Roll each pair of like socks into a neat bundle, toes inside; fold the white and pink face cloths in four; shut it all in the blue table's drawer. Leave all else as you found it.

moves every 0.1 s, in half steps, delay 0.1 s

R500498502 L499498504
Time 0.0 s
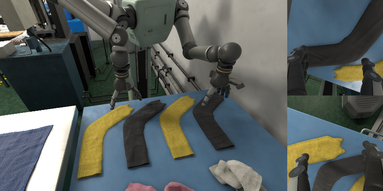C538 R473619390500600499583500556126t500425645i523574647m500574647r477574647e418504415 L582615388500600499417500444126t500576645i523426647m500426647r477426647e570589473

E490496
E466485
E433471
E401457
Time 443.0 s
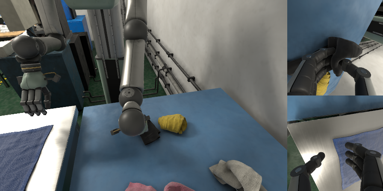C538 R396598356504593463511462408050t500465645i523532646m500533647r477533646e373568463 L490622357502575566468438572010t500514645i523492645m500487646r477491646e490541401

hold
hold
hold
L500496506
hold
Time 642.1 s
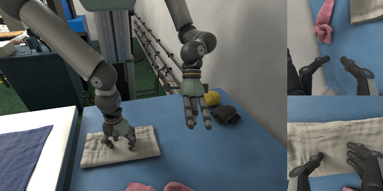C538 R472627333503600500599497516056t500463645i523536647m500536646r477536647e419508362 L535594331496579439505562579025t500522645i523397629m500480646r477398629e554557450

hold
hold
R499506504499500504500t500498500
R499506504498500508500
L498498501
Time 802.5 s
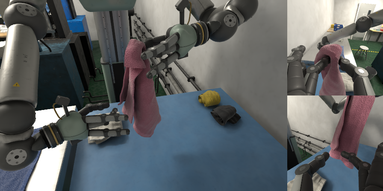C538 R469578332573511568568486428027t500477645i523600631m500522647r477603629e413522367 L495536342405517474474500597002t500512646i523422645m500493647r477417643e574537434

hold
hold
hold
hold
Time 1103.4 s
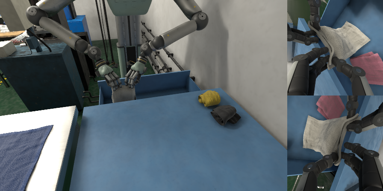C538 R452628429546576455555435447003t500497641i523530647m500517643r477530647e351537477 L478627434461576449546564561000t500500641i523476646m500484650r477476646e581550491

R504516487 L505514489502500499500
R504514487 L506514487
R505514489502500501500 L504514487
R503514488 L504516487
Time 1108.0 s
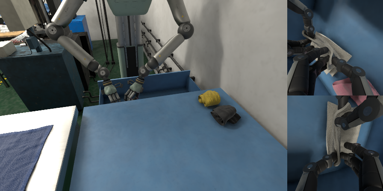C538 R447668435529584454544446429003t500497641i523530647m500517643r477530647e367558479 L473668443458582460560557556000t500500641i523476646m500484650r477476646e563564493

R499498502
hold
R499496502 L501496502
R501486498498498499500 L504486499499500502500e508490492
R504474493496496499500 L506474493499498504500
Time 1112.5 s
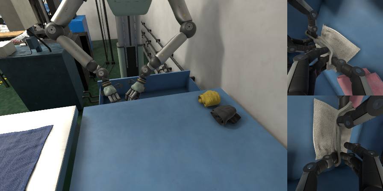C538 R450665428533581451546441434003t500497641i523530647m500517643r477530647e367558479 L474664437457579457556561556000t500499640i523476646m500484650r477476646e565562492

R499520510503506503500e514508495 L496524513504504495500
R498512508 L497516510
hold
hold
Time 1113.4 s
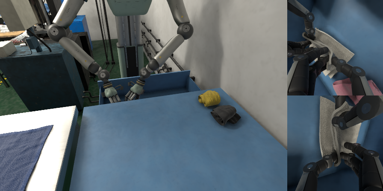C538 R449670430531582452545442432003t500497641i523530647m500517643r477530647e369559479 L473669440458581459558559556000t500499640i523476646m500484650r477476646e562564493

R498506506 L499508510
R500506506 L502508509
R499504504 L502504507
L501500504
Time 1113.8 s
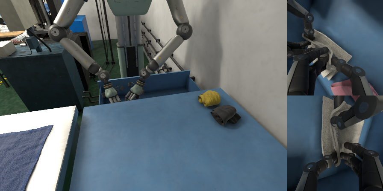C538 R449671431531582452545442432003t500497641i523530647m500517643r477530647e370560479 L473670441458581459558559556000t500499640i523476646m500484650r477476646e561565493

R499498502
hold
Rt500489504i500501500m500508503r500501500
Rt500488504m500513503
Rm500513503
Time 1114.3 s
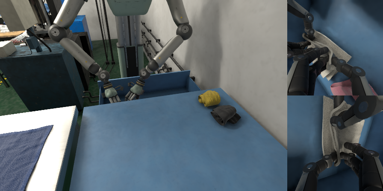C538 R449671431531582452545442432012t500492643i523530647m500522645r477530647e370560479 L473671441458581459558559556000t500499640i523476646m500484650r477476646e561565494

Rm500509502
Rt500497501
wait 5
Lt500512505i500495501m500494499r500495501
hold
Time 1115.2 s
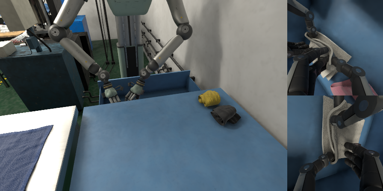C538 R449671431531582452545442431027t500486645i523531647m500531647r477531647e370560479 L473670441458581459558559556000t500499640i523476646m500484650r477476646e561565493

Lm500494499r500495500
Li500498500m500494499
Lm500494499
Lm500494498
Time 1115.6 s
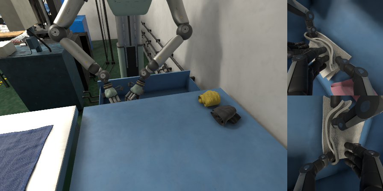C538 R449671431531582452545442432027t500486645i523531647m500531647r477531647e370560479 L473670441458581459558559556016t500510645i523471647m500477649r477471647e561565493

Lm500494498
Lm500496499
Lm500498499
hold
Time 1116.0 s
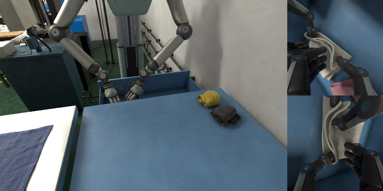C538 R449671431531582452545442432027t500486645i523531647m500531647r477531647e370560479 L473670441458581459558559556023t500511645i523471647m500471647r477470647e561565493

hold
R494496515 L509498513e509494498
R488494528 L516496523
R487492534 L522492527
R490488530500500500500 L521490529
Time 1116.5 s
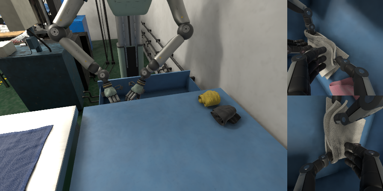C538 R447670434531582452545442431027t500486645i523531647m500531647r477531647e367559481 L475670444458581459558559556023t500511645i523471647m500471646r477470647e565564494

R491480525 L522488525
R492476521 L521484520
R494472515 L521478514
R497470512 L514472508
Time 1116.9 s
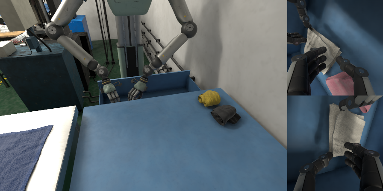C538 R445666439531582452545443431027t500486645i523531647m500531647r477531647e363556483 L480667449458581459558559556023t500511645i523471647m500471646r477470647e571562497

R498468506 L509468505
R499466502 L508466500
R501466498 L504464499e517480490
R500466500 L504464501
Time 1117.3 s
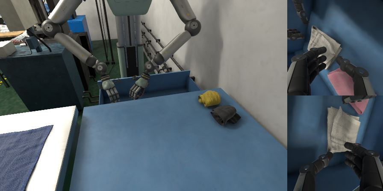C538 R444660440531582452545443431027t500486645i523531647m500531647r477531647e359553483 L482660449458581459558559556023t500511645i523471647m500471646r477470647e576559496

R498466499e488480492 L504464501
R498466499 L506464500
R500466500 L506466500
R499466502 L504464501
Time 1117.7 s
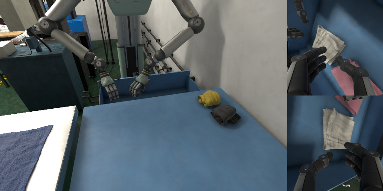C538 R444652440531582452544443431027t500486645i523531647m500531647r477531647e356549482 L483653449458581459558559556023t500511645i523471647m500471646r477470647e580555496

R499466502 L504464501
R500468500 L504466499
R500478500 L504478501
hold
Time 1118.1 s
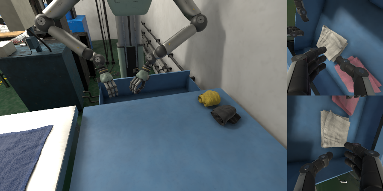C538 R444646439531582452544442431027t500486645i523531647m500531647r477531647e354546482 L484646449458581459558559556023t500511645i523471647m500471646r477470647e583553496

hold
L500500500
R499494502 L501494498t500512500i500508500m500508500r500509500
R490468497 L499468487500494500500t500515500i500505500m500505500r500505500e502486486
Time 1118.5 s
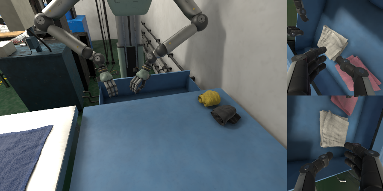C538 R444645440531582452545443431027t500486645i523531647m500531647r477531647e353545483 L484645449458581459558559556023t500513645i523472647m500472646r477471647e583553496

R479440492498500499500 L501440475502486499500t500517500i500501500m500501500r500501500e503476480
R474428491497500497500 L498426468502484499500t500515500i500493500m500493500r500493500e503476480
R473428493497500497500 L498426468502484499500t500514500i500490500m500490500r500490500e500478479
R474424491497500497500 L498426468502484499500t500514500i500488500m500488500r500488500e496478476
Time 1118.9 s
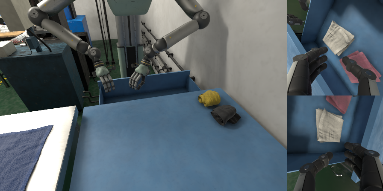C538 R438631437532581450544441432027t500486645i523531647m500531647r477531647e346535484 L484631442463582456552557563043t500530645i523470647m500470647r477470647e584548491

R475426491496500499500 L501428467502484499500t500513500i500488500m500488500r500488500e491480473
R475436491494500498500 L509438461503482497500t500513500i500488500m500488500r500488500e486480469
R477446492495500496500 L517448453507480496500t500513500i500488500m500488500r500488500
R479458492495502496500 L527464441510480494500t500513500i500488500m500488500r500488500
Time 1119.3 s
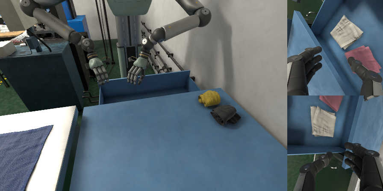C538 R433617435534578448542438434027t500486645i523531647m500531647r477531647e340524488 L485618433471584454544554571070t500544646i523456647m500456647r477456647e581543485

R479470494495502496500 L534478437512480493500t500513500i500488500m500488500r500488500
R479472494495502496500 L538480432514478494500t500514500i500488500m500488500r500488500
R479472492495502496500 L539480434514476495500t500514499i500489499m500489499r500489499e469474462
R481472493495502496500 L538480436514476495500t500510499e469470462
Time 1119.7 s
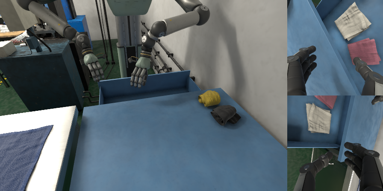C538 R428611433535575444540434436027t500486645i523531647m500531647r477531647e337517492 L493614419481589459534545583099t500559646i523442647m500442647r477442647e576539478

R481472495492502498500 L537478433514478494500m500496500r500496500
R481472495492502498500 L538480432514478494500t500502500m500498500
R481474495495500496500 L539480434512478495500i500499500
R483476495495500496500 L546482444512478495500
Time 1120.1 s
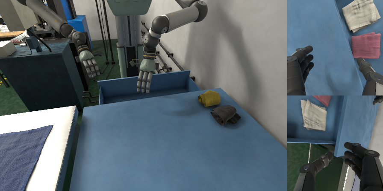C538 R423606431536572441537431438027t500486645i523531647m500531647r477531647e335512495 L501610404491594466521535591108t500564645i523439646m500438646r477438647e568533471

R486478498 L556486455514478495500
R491484502496502499500 L566492473513480497500
R496488501496502499500 L577496486513482499500
R498492501497500497500 L583498492513482499500e513476497
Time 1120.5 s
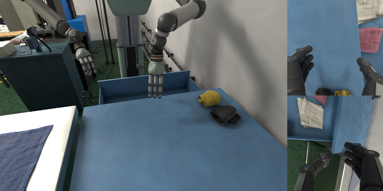C538 R421602430536570438536428440027t500486645i523531647m500531647r477531647e334508497 L515608397498597475507525597109t500564645i523438646m500438646r477438647e566529468

R498492501 L583498494513480499500e512466493
R495492503498500499500 L581498491513480499500e508464492
R496492501496500499500 L579498493512482501500e503466488
R496492501 L579496491514480502500e496466491
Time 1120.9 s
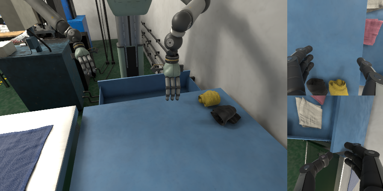C538 R420601430538568437535427441027t500486645i523531647m500531647r477531647e333507498 L532608395500599485493515599109t500564645i523438646m500438646r477438647e569522467

R497492503498500499500 L581498493513480499500e489470487
R498492501496500499500 L581500500511486499500e494480492
R498494501 L581502506508492500500e504490499
R499494502498500499500 L581504514506496502500
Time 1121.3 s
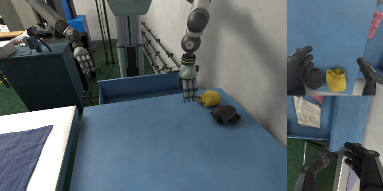C538 R419600430538567436535426443027t500486645i523531647m500531647r477531647e333505499 L550608394501600494482507598109t500564645i523438646m500438646r477438647e569517466

R501494502499500498500 L576504517504498501500
R501496504 L548502513
hold
hold
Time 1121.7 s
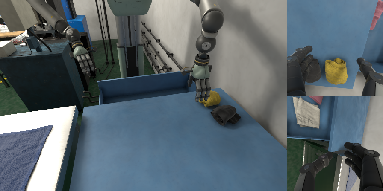C538 R419599430539566436534425443027t500486645i523531647m500531647r477531647e333505500 L560609396500600495481505598109t500564645i523438646m500438646r477438647e574517468

hold
hold
hold
R501496502 L535502510502500501500
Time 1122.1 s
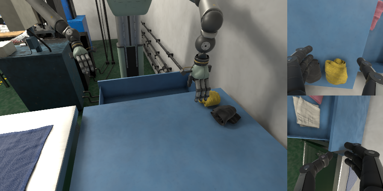C538 R419599430539566436534425443027t500486645i523531647m500531647r477531647e333505500 L560609396501600495481505598109t500564645i523438646m500438646r477438647e574517468

R499496502498500499500 L568506517504500499500
R499496502496500499500 L581506520504500501500
R499496502 L581506520504500501500
R499496502498500499500 L581506520504500501500
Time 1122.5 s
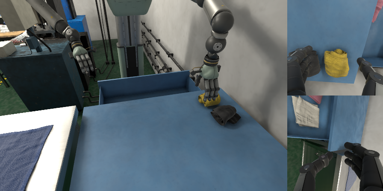C538 R418599430539565435533424444027t500486645i523531647m500531647r477531647e333505500 L575611399500600498481502598109t500564645i523438646m500438646r477438647e577517470

R499496502498500499500 L574504518
R499498504 L546502513
hold
hold
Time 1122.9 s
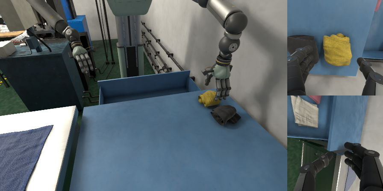C538 R418598430539564434533424445027t500486645i523531647m500531647r477531647e333504500 L586612401500600499481501598109t500564645i523438646m500438646r477438647e578517471

hold
L499498502
L501500504
L502508509
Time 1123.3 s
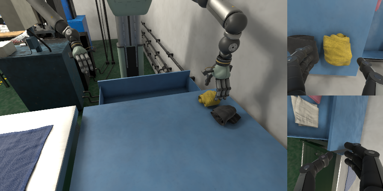C538 R418598430539564434533424445027t500486645i523531647m500531647r477531647e333504500 L586612401500600499481501598109t500564645i523438646m500438646r477438647e578517471

L503516511
L503520513498500499500
L505520514496500499500
L505522512
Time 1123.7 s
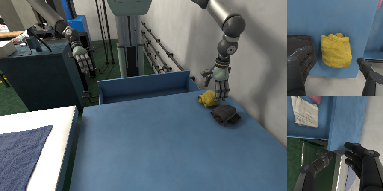C538 R418598430539564434533424445027t500486645i523531647m500531647r477531647e333504500 L586616403501600498481502598109t500564645i523438646m500438646r477438647e581520473

L504522509
L500522506
L499524504
L499524502498500499500
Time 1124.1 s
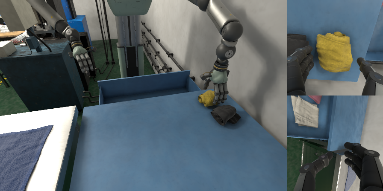C538 R418598430539564434533424445027t500486645i523531647m500531647r477531647e333504500 L587621404501600498481502598109t500564645i523438646m500438646r477438647e579522473

L501524502
L503522505
L499520504
L499512504
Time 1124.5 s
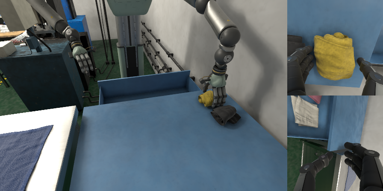C538 R418598430539564434533424445027t500486645i523531647m500531647r477531647e333504500 L587627404501600497481503598109t500564645i523438646m500438646r477438647e577525473

hold
hold
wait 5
Lt500496500i500504500m500504500r500503500
Lt500492500i500507500m500508500r500506500
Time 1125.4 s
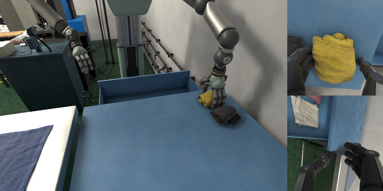C538 R418598430539564434533424445027t500486645i523531647m500531647r477531647e333504500 L587627404501600497481503598108t500564645i523439646m500439646r477439647e577526473

Lt500489500i500510500m500511500r500510500
Lt500490500i500511500m500511500r500511500
Lt500492500i500512500m500511500r500512500
Lt500494500i500512500m500512500r500511500
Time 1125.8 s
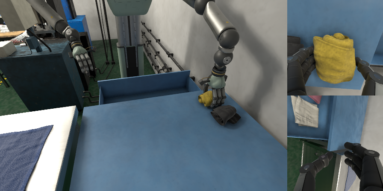C538 R418598430539564434533424445027t500486645i523531647m500531647r477531647e333504500 L587627404501600497481503598085t500553645i523451646m500451646r477450647e577526473

Lt500494500i500512500m500512500r500512500
Lt500493500i500512500m500512500r500512500
Lt500492500i500512500m500512500r500512500
Lt500491500i500511500m500511500r500512500
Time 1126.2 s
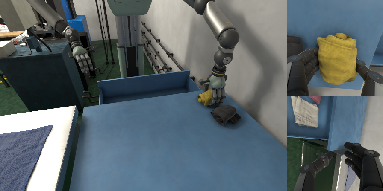C538 R418598430539564434533424445027t500486645i523531647m500531647r477531647e333504500 L587627404501600497481503598065t500547645i523464646m500465646r477464647e577526473

Lt500491500i500505500m500505500r500505500
Lt500490500i500504500m500504500r500505500
Lt500489500
Lt500499500i500501500m500501500r500501500
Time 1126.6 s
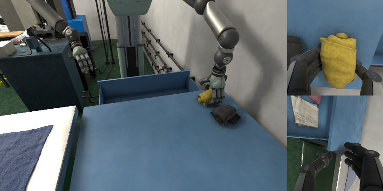C538 R418598430539564434533424445027t500486645i523531647m500531647r477531647e333504500 L587627404501600497481503598049t500537646i523470647m500471646r477471647e577526473

Lt500491498i500507499m500507499r500507499
Lt500482495i500512498m500512498r500513497
Lt500475492i500515496m500515496r500516496
Lt500480494i500513497m500513497
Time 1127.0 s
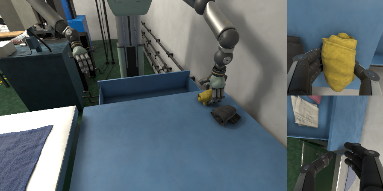C538 R418598430539564434533424445027t500486645i523531647m500531647r477531647e333504500 L587627404501600497481503598027t500524642i523480645m500480645r477481645e577526473

Lt500491498i500508499m500508499r500507499
Lt500499501i500503501m500505501r500503501
Lt500502502m500503501r500501501
Lt500502502i500501501r500501501
Lt500502502r500501501
Lt500502501m500502500r500501501
